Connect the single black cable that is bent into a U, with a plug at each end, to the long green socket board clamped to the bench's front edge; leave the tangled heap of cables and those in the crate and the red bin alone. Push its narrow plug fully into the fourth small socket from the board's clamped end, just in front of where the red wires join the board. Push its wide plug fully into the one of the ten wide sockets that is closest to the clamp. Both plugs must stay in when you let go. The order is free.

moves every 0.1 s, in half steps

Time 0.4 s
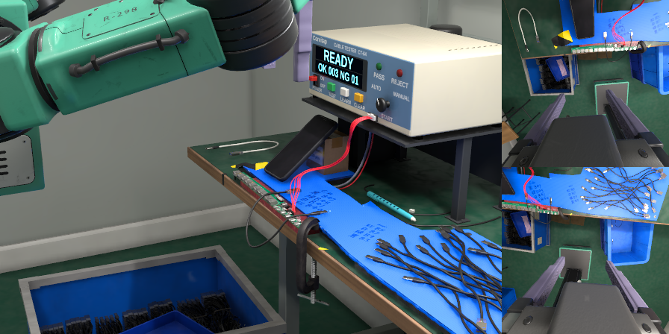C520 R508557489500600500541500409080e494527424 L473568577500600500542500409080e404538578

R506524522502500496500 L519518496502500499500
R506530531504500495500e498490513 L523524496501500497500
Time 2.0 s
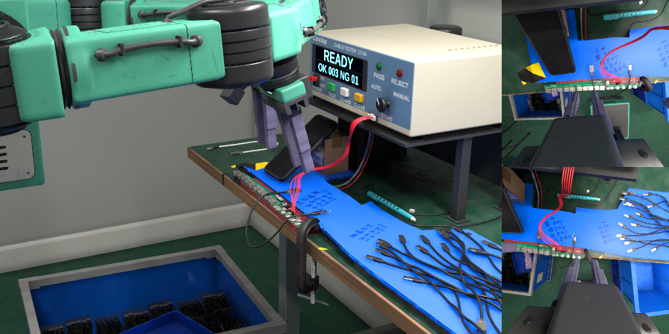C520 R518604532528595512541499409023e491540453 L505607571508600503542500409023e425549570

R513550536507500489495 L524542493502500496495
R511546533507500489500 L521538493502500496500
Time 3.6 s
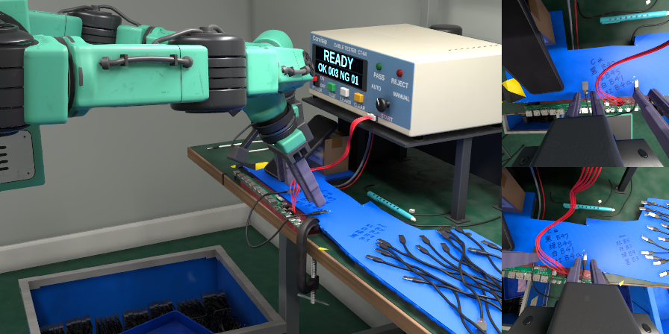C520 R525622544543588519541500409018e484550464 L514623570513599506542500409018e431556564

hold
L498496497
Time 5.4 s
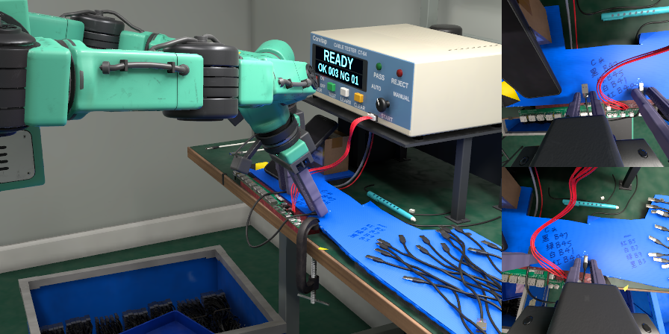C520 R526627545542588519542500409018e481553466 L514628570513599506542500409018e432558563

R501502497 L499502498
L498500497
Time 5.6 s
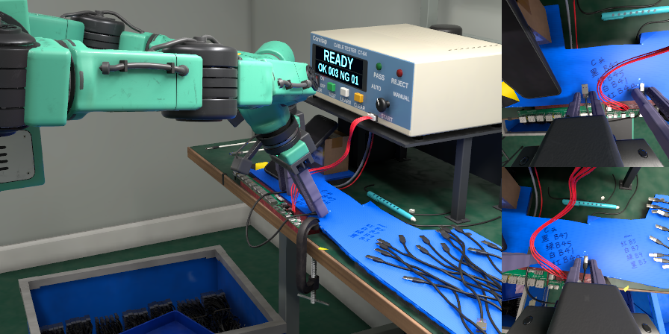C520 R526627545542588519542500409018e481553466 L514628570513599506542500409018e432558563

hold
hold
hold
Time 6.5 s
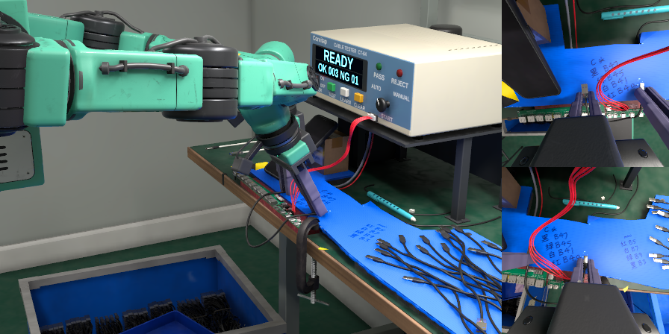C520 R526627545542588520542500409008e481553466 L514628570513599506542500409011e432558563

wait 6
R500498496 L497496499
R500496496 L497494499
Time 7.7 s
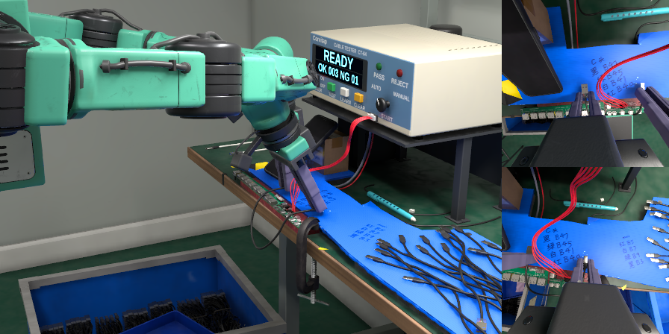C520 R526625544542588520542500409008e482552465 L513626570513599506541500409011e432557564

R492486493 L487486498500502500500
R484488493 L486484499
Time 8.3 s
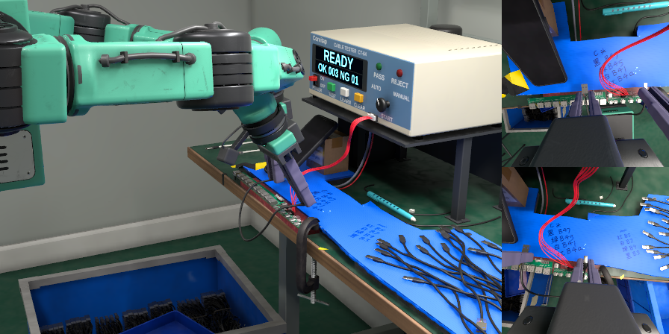C520 R520622542543588520542500409008e486549462 L508622570513599506541500409011e426556568

R473490488 L471492498
R474492490 L469494499
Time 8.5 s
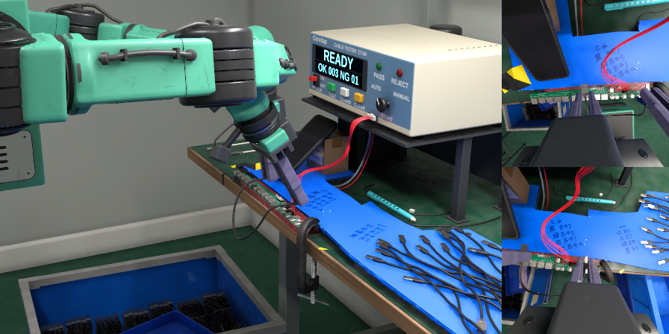C520 R518621542543588519541500409008e486548461 L506621570513599506541500409011e423556570

R473494492 L469496497500502500500
R473496492 L467498498
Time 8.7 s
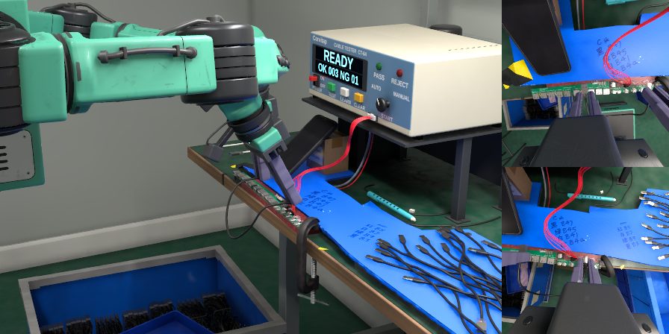C520 R515621541543588519541500409008e487547460 L502621570513599506540500408011e420556572

R471500493500502500500 L469498502
R470502496 L471500502
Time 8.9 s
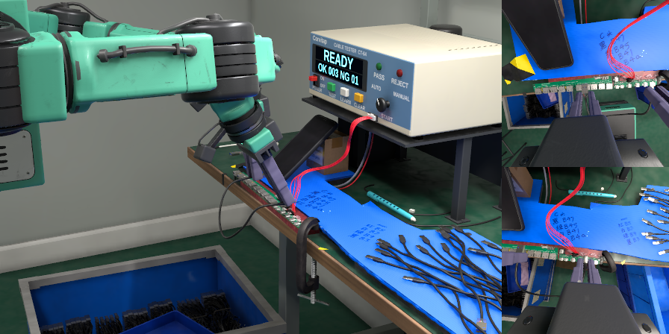C520 R512621540543588519540500408008e487546460 L498621570513599506540500408011e417556573

R470504501 L473502501
R474506503 L475502500
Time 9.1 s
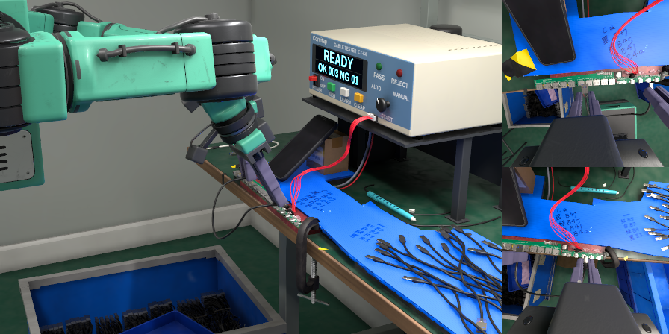C520 R509621541543588519540500408008e486546461 L496621571513599506540500408011e414556574

R479508503 L476502502
R483508503 L479504503500502500500
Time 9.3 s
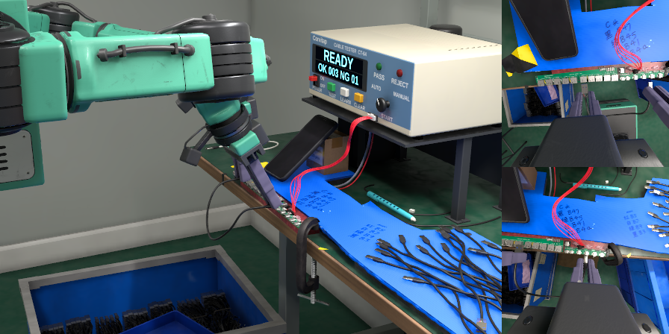C520 R507623541543588518540500408008e486547462 L493622571513599505540500408011e412556575

R484508504500502500500 L483504503
R487508505 L487504505
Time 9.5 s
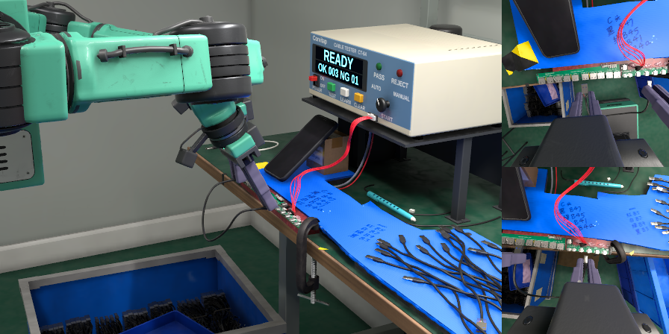C520 R505624542543588518539500408008e485547463 L492623572514599505539500408011e410556576

R491508505 L490506503
R495508503 L494506501
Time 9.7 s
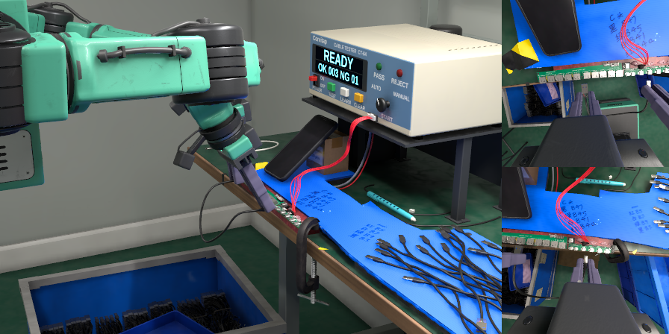C520 R504625543543588518539499408008e484548464 L491624572513599505539500408011e409556576

R497508502 L496504500
R498506504 L498504501
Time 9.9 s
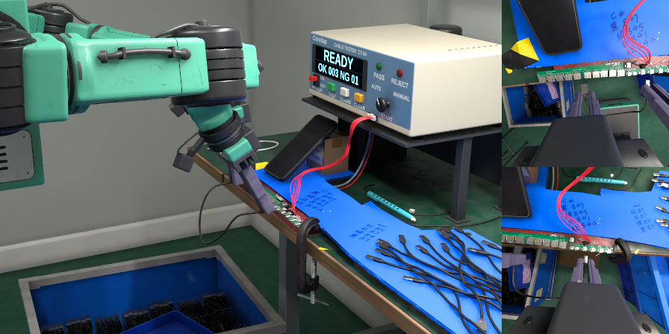C520 R504626544543588518539499408008e483549464 L491624573513599505539500408011e409556576

R499504503502502499500 L497504499500502500500
R498504501 L497502499
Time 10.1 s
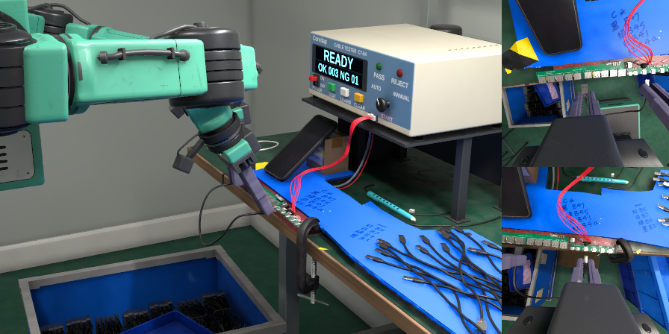C520 R504626544543588518539500408008e483549465 L491625573513599505539500408011e409556576

R500504500 L499500498
R502504499 L499500498
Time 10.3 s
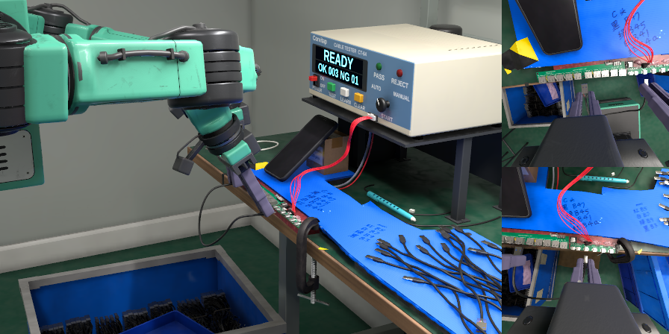C520 R504627544544588518538500408008e482550465 L490625573513599505538499408011e408556576

R502502499
R500500500 L499500498
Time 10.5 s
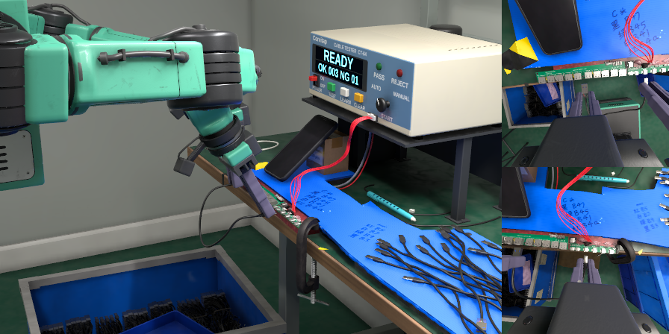C520 R504628545544588518538500408008e482550466 L490625573513599505538500408011e408557576

hold
L499498498
hold
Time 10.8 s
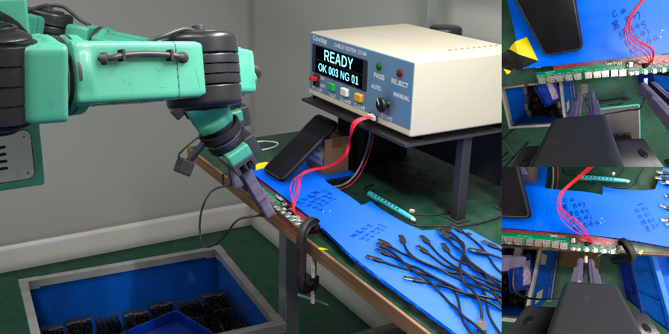C520 R504628545544588518538500408008e482550466 L490626573513599505538500408011e408557576

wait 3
R500498496
hold
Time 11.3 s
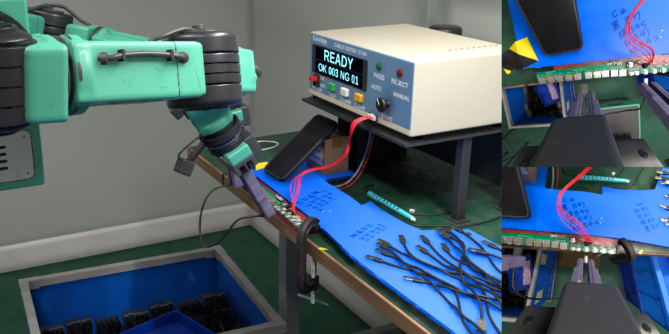C520 R504628545544588518538500408008e482550466 L490625573513599505538500408011e409557576

R498496497
hold
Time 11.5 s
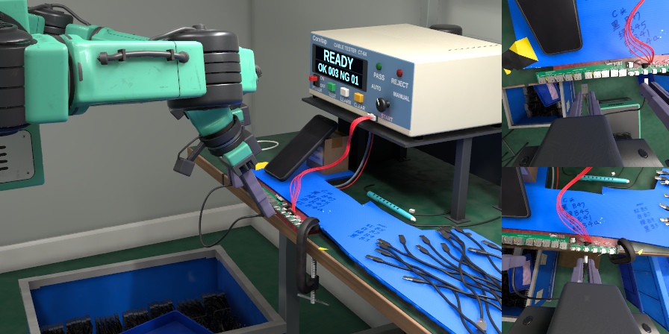C520 R504628544544588518538500408008e482550466 L490625573513599505538500408011e409557576

hold
R501498497
R502498499
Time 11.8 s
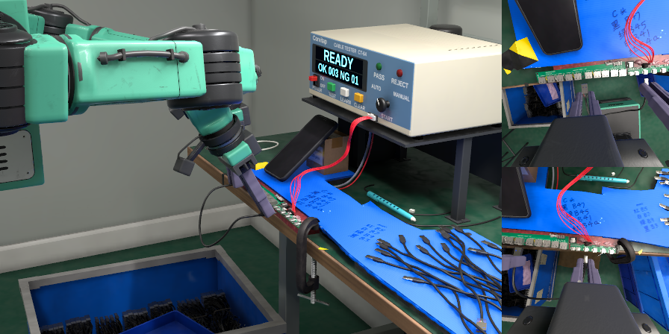C520 R504627545544588518538500408008e482550466 L490625573513599505538500408011e409557576

R504500500
R504500500
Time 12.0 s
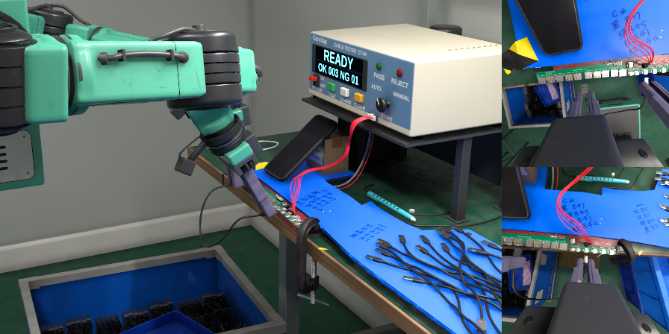C520 R505628545544588518538500408008e482550466 L490625573513599505538500408011e409557576

R504498500
R504498500
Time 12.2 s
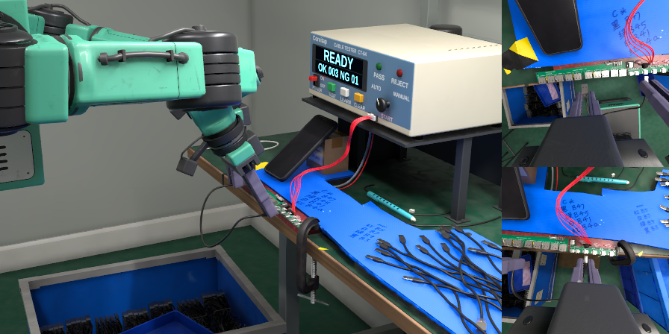C520 R506628545544588518538500408008e482550466 L490625573513599505538500408011e409557576

hold
R502498499
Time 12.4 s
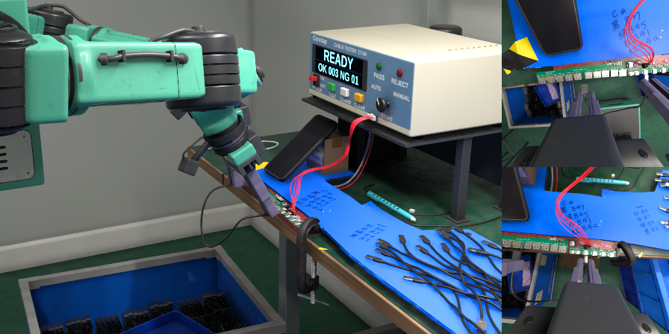C520 R506628545544588518538500408008e482550466 L490625573513599505538500408011e408557576

hold
hold
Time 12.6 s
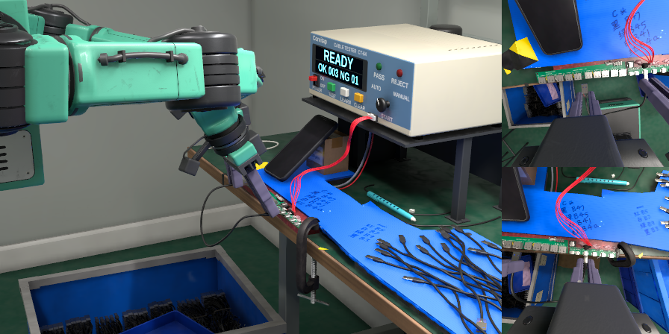C520 R506628545544588518538500408008e482550466 L490625573513599505538500408011e408557576

hold
R499498498
R497500499501500497500
R497500499502500495500
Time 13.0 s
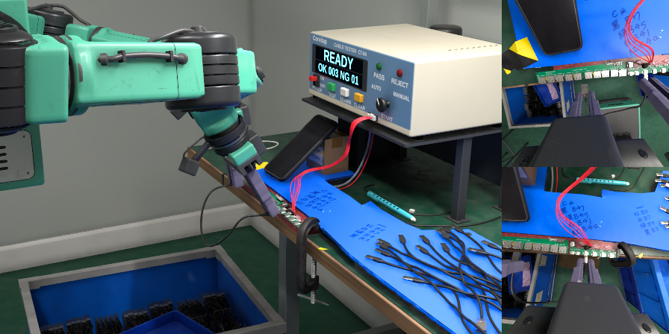C520 R506628545544588518538500408008e482550466 L490625573513599505538500408011e408557576

R496500498503500494500
hold
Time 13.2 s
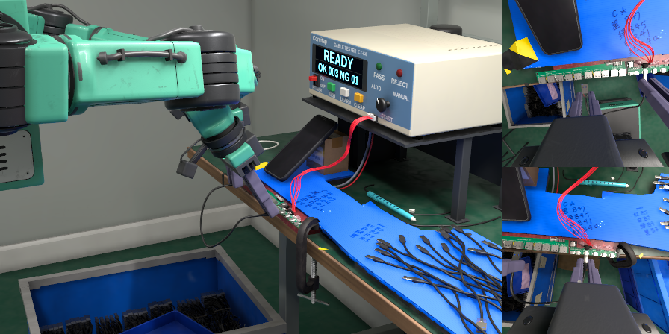C520 R506628546546586519538500408008e482550466 L490625573513599505538500408011e408557576

R501498497501500497500
R501498497501500497500
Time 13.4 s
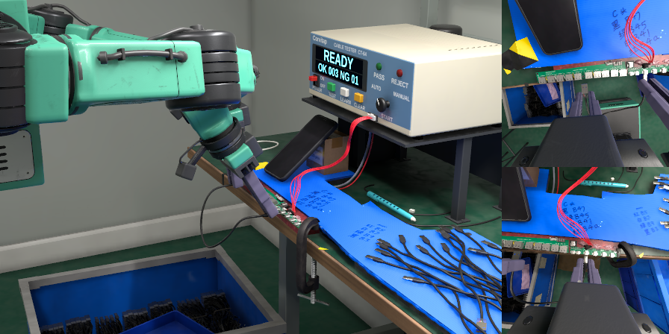C520 R506628546547586519538500408008e482550466 L490625573513599505538500408011e409557576

hold
hold
